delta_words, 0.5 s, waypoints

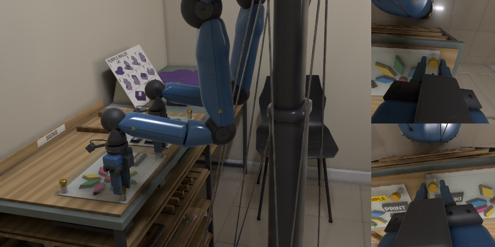R -132 653 1512, 0 100 0, -25 0 -97, 35. L -234 652 1206, 0 100 0, -43 0 -90, 35. Base. Camera 1533, -2 35 94, 100 5 0

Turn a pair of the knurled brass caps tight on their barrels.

R up 1 away 1 ccw 17 close 18 L right 1 ccw 17 close 19 B500500500
